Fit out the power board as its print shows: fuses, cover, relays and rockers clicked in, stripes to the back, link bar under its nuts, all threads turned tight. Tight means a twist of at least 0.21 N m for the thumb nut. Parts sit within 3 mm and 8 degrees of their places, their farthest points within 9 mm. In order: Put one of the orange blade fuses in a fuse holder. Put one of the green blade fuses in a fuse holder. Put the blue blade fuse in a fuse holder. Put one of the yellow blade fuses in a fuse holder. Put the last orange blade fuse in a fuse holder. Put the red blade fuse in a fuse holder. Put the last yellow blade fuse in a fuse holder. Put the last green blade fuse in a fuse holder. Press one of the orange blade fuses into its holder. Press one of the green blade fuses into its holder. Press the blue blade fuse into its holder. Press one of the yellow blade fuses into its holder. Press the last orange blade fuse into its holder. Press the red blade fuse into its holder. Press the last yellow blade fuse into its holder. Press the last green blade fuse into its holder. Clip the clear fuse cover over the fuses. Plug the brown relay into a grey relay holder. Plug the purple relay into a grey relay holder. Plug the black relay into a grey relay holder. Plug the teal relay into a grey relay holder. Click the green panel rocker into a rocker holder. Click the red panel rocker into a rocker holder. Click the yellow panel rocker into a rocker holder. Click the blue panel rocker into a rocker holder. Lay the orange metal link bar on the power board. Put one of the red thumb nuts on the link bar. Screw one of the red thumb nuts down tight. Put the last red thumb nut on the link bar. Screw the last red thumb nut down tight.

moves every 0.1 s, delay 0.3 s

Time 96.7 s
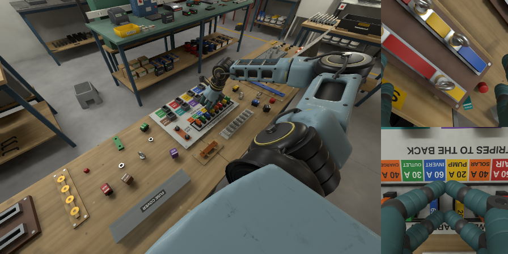C551 R523623384483597517571500570000t519495631i519508630m481506630r481493630e587548325 L380592211500600500504500600112t519566631i519434631m481434631r481566631e408558143 E455551

R499517501m500497499
R499519500t500502499
R499520500
hold
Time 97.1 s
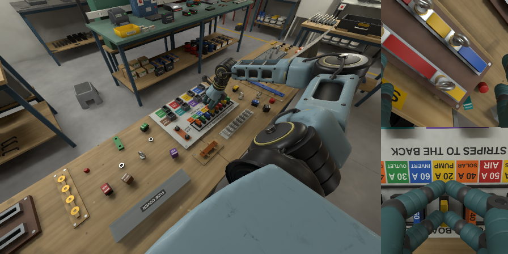C551 R526626387483597517571500570000t519495631i519508630m481505629r481493630e587549326 L380592212500600500504500600112t519566631i519434631m481434631r481566631e408558144 E455551

R500514501
R500505500
R502496500m500499501
R505490502
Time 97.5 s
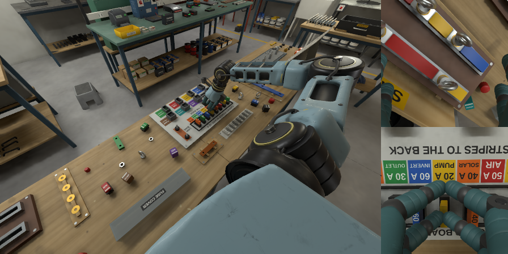C551 R525627388483597518571500570000t519495631i519508630m481505628r481492630e586551328 L380593212500600500504500600112t519566631i519434631m481434631r481566631e408558145 E455551

R509486506m500498500
R515488511
R519494515
R515504513
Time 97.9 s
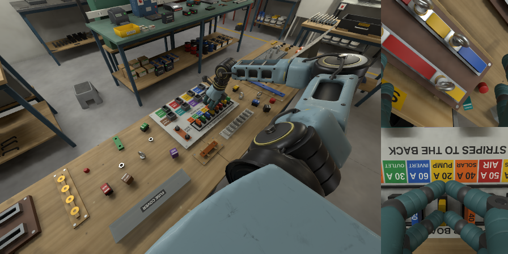C551 R527625388483597517571500570000t519495631i519508630m481506630r481493630e587549325 L380592211500600500504500600112t519566631i519434631m481434631r481566631e408558143 E455551

R507511507
R502516503
R499517501
R498519500
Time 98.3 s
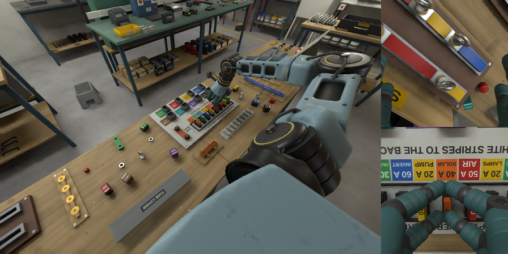C551 R532625393483597517571501570000t519495631i519508630m481506630r481493630e587549326 L380592211500600500504500600112t519566631i519434631m481434631r481566631e408558143 E455551

R499521500
R499517502
R499515501
R500506500
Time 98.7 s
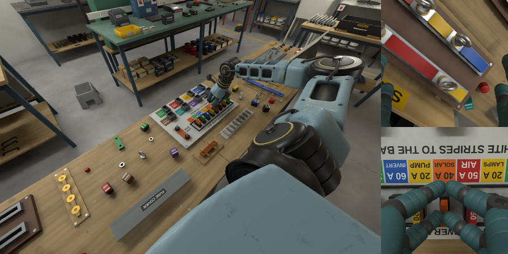C551 R532627394483597518571500570000t519495631i519508630m481504628r481492630e586551328 L380593212500600500504500600112t519566631i519434631m481434631r481566631e408558145 E455551

R500497500
R501490499
R501486499m500499501
R502488498i500497499
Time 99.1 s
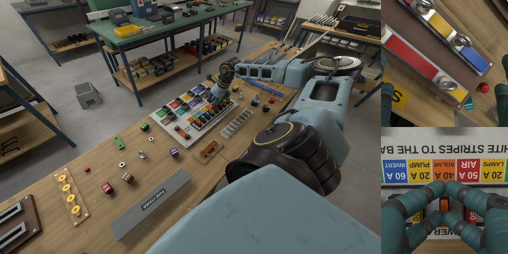C551 R532627394484597517571500570000t519495631i519508630m481505628r481492630e586551328 L380592212500600500504500600112t519566631i519434631m481434631r481566631e408558145 E455551

R501493497
hold
Rt500501499
hold
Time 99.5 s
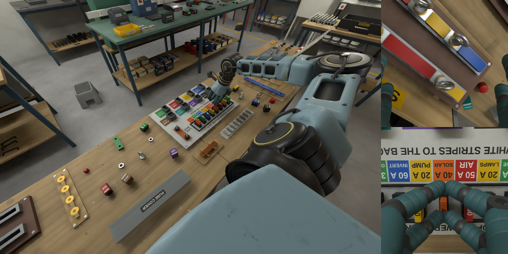C551 R532623393483597517571500570000t519495631i519508630m481506630r481493630e587549325 L380592211500600500504500600112t519566631i519434631m481434631r481566631e408558143 E455551

hold
Rt500502499m500497499
R504499502
R511499509
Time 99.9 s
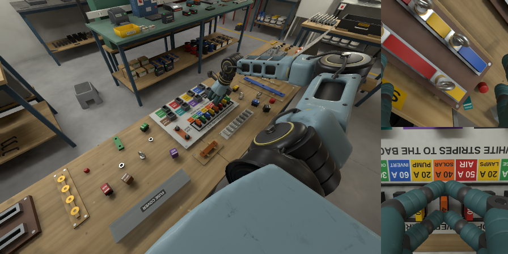C551 R532623392483597517571500570000t519494630i519508630m481506630r481493630e587548325 L380592211500600500504500600112t519566631i519434631m481434631r481566631e408558143 E455551

R516500514
R517502515
R512506512
R506512506
R501516503
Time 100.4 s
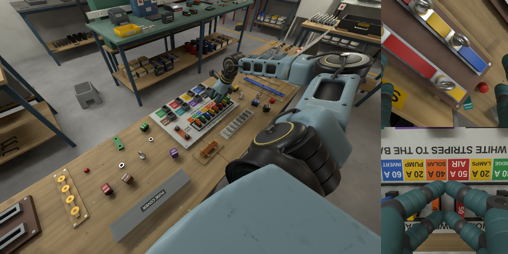C551 R535623395483597517571501570000t519494630i519508630m481506630r481493630e587549326 L380592211500600500504500600112t519566631i519434631m481434631r481566631e408558143 E455551

R499518501
R499516501
R499517501r500504499
R499518502
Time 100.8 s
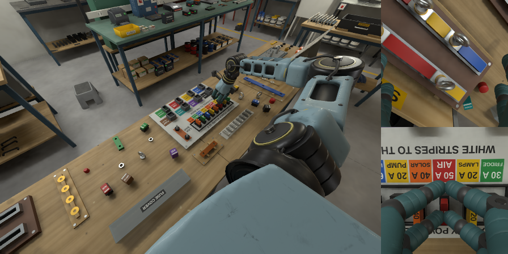C551 R538627399483597517571501570000t519494630i519508630m481506630r481493630e585551327 L380592211500600500504500600112t519566631i519434631m481434631r481566631e408558143 E455551

hold
R500512501i500496499
R501502500r500503500
R503494501
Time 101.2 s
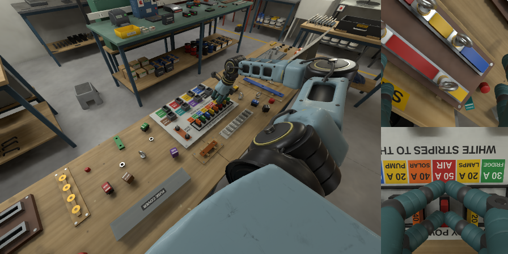C551 R538627401483597518571499570000t519494630i519508630m481506628r481493629e585553329 L380593212500600500504500600112t519566631i519434631m481434631r481566631e408558145 E455551

R506488503t500503499m500497500
R511486508
R517489514
R518498515
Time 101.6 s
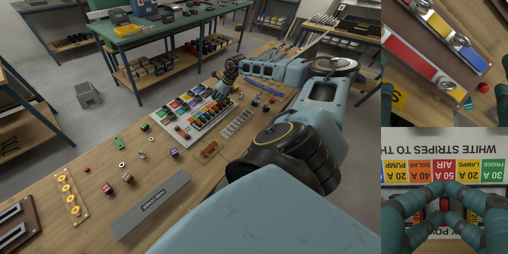C551 R538627399483597516571500570000t519494630i519507631m481506629r481493630e585552327 L381592212500600500504500600112t519566631i519434631m481434631r481566631e408558144 E455551

R512507511t500502499i500497498
R505514505
R500517502
R499518500
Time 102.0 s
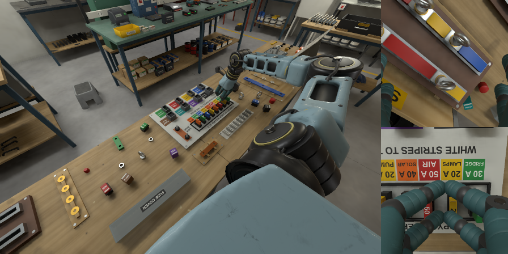C551 R543623403483597517571501570000t519494630i519507631m481506630r481493631e585552327 L380592211500600500504500600112t519566631i519434631m481434631r481566631e408558143 E455551

R498521500
R499521502
R499517502
R500512502
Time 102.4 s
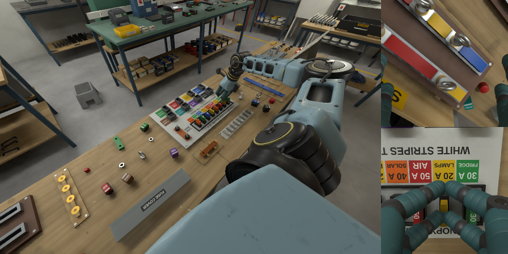C551 R544627406483597517571500570000t519494630i519507630m481506629r481493630e584555330 L380593212500600500504500600112t519566631i519434631m481434631r481566631e408558145 E455551

R501502501
R503494501
R506488503
R511486508
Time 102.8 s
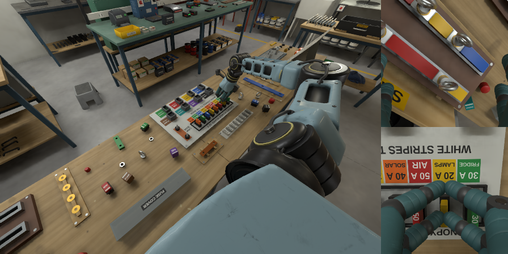C551 R544627406484597517571500570000t519494630i519507630m481506628r481493630e584555330 L381593212500600500504500600112t519566631i519434631m481434631r481566631e408558145 E455551

R518489514
R517498515
R511507511
R504514505
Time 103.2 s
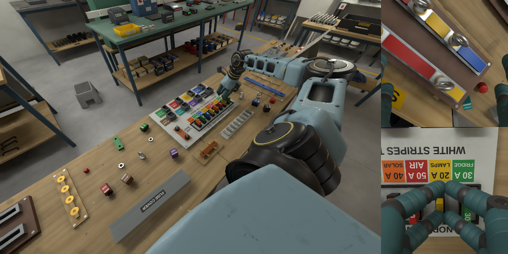C551 R546624406483597517571500570000t519494630i519507630m481506630r481493630e584553327 L380592211500600500504500600112t519566631i519434631m481434631r481566631e408558143 E455551

R500517502
R499518500
R499521500
R499522501i500497499
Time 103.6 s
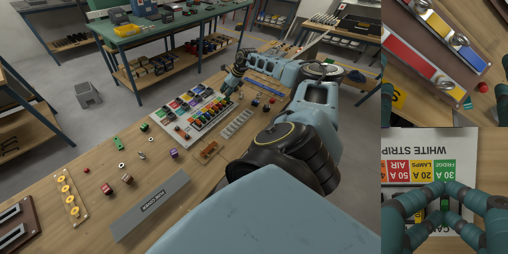C551 R550625411482597517571501570000t519494630i519507630m481505629r481493630e582557329 L380592211500600500504500600112t519566631i519434631m481434631r481566631e408558143 E455551

hold
R499512501
R500502501m500499502
R501490500
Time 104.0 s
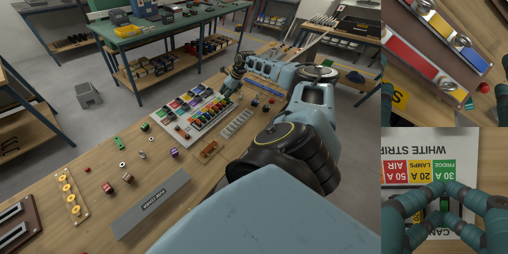C551 R550627412483597518571500570000t519494630i519507630m481504627r481492630e581559332 L380593212500600500504500600112t519566631i519434631m481434631r481566631e408558145 E455551

R501477500
R502470498
R502474497
R501485496
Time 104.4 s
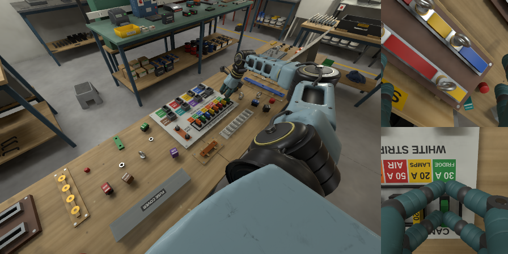C551 R550626411483597517571500570000t519494630i519508630m481506629r481492630e582557329 L380592211500600500504500600112t519566631i519434631m481434631r481566631e408558143 E455551

R500494498
hold
hold
hold
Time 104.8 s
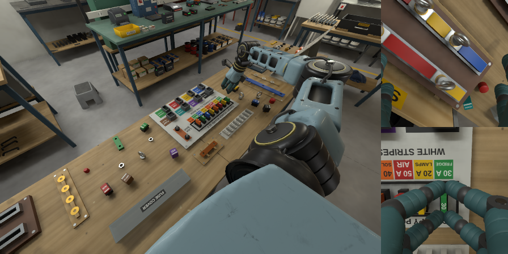C551 R550618411483597517571500570000t519494630i519508630m481506630r481493630e583554329 L380592211500600500504500600112t519566631i519434631m481434631r481566631e408558143 E455551

Rm500497499
hold
Rm500498499r500503499
R500496499t500489503i500510503m500511503r500490503
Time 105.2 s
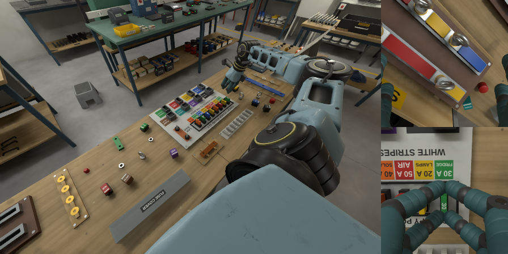C551 R550618410483597517571500570000t519494630i519508630m481506630r481493630e583554328 L380592211500600500504500600112t519566631i519434631m481434631r481566631e408558143 E455551

R500493498t500464505i500534505m500536505r500465505
R496493491500503500500t500450501i500549501m500551501r500450501
R489495480499507499500t500459497i500542498m500543498r500458497
R479498463499513499500e515480487
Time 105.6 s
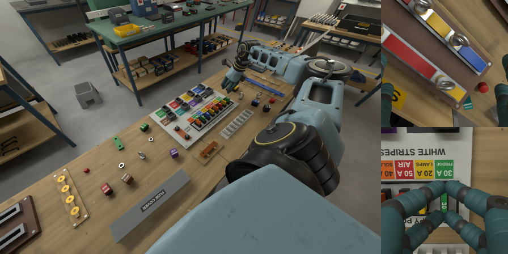C551 R550618410483597517571500570000t519492631i519509631m481508630r481491631e583554329 L380592211500600500504500600112t519566631i519434631m481434631r481566631e408558143 E455551

R470499448498517498500i500511497m500510497e516477483
R463499436497522499500t500498500e515477482
R459499430496524499500i500501499r500499500e510483487
R457500427495525499500t500501500
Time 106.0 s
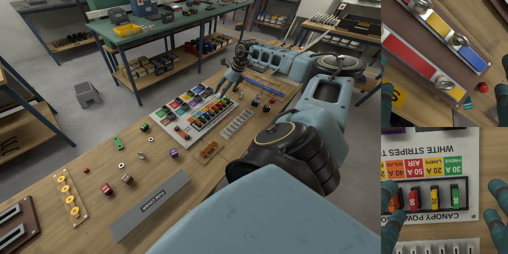C551 R545616402486597518578500562099t519442631i519557632m481557632r481443632e588547324 L380592211500600500504500600112t519566631i519434631m481434631r481566631e408558143 E455551

R456500427495525499500i500499500r500501500
R457500427495526499500m500499500
R457500428496526500500
R457500427495526500500
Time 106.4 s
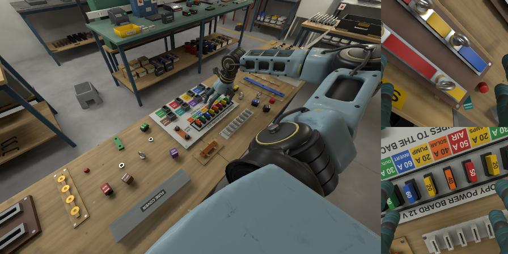C551 R533616381492598518591500541102t519441632i519559631m481559631r481441631e591543321 L380592211500600500504500600112t519566631i519434631m481434631r481566631e408558143 E455551

R457500427495525500500
R457499428495525501500
R457499428496526501500
R457499428496526501500
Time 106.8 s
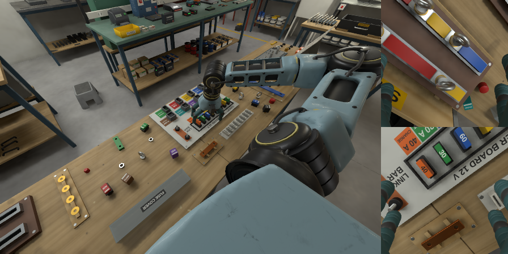C551 R517616356499599515600500510100t519442631i519558631m481558631r481442631e589545323 L380592211500600500504500600112t519566631i519434631m481434631r481566631e408558143 E455551

R457499428495526501500
R457500428495525502500e429555518
R458500428495525502500e422538514
R458499428496525502500e417519512
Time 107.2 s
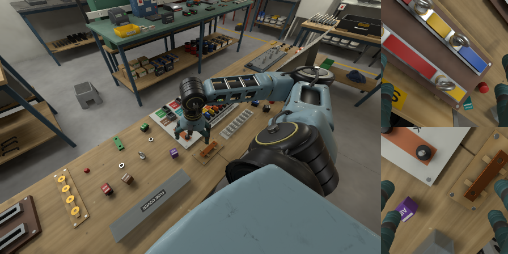C551 R500616327502600510597500474100t519442631i519558631m481558631r481442631e571568335 L380592211500600500504500600112t519566631i519434631m481434631r481566631e408558143 E455551

R459499429496525502500e414504507
R461500433497524502500e418494502
R466504439497522502500e426488495
R474515454497517502500e449495491
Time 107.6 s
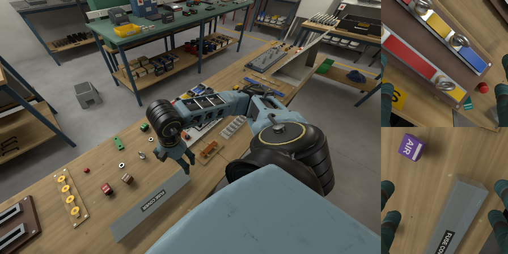C551 R486616304502600504586500449100t519442631i519558631m481558631r481442631e549578339 L381592211500600500504500600112t519566631i519434631m481434631r481566631e408558143 E455551

R483525469497512502500
R492528484
R498524494
R501515499
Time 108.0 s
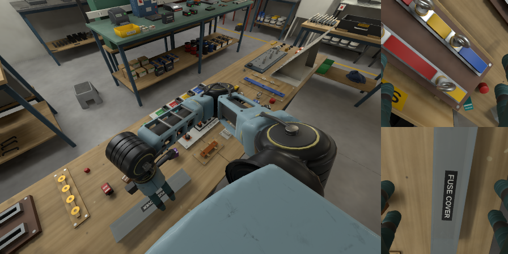C551 R473619281501600502568501426100t519442631i519558631m481558631r481442631e520577337 L381592211500600500504500600112t519566631i519434631m481434631r481566631e409558144 E455551

hold
hold
hold
hold
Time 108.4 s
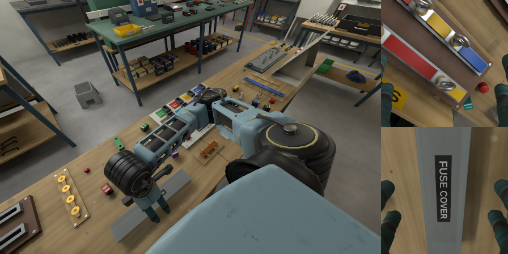C551 R471627278500600500565500424100t519442631i519558631m481558631r481442631e520580335 L381592211500600500504500600112t519566631i519434631m481434631r481566631e408558143 E455551

hold
hold
R502500501
hold
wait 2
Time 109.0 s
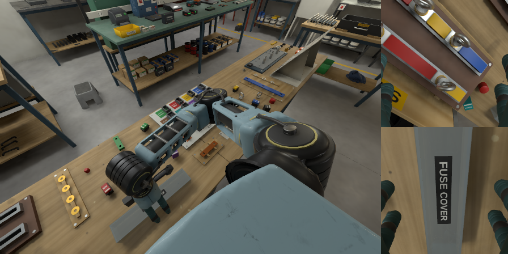C551 R471627278500600500565500424100t519442631i519558631m481558631r481442631e521580336 L381592211500600500504500600112t519566631i519434631m481434631r481566631e409558143 E455551

R501506500t500506500i500494500m500494500r500506500
R501513501t500512500i500488500m500488500r500512500
R501517501t500511500i500488500m500488500r500512500
R502517501t500511500i500488500m500488500r500512500
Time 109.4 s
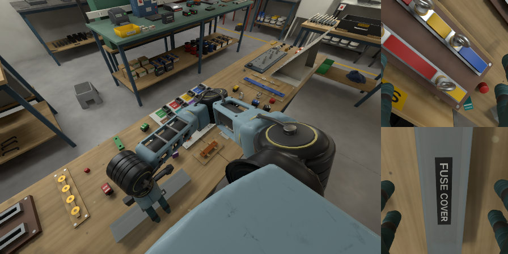C551 R471627278500600500565500424098t519443631i519557631m481557631r481443631e521580336 L381592211500600500504500600112t519566631i519434631m481434631r481566631e409558143 E455551

R502511500t500511500i500488500m500488500r500512500
Rt500511500i500488500m500488500r500512500
Rt500511500i500489500m500489500r500511500
R501500500t500510499i500485498m500484498r500516498
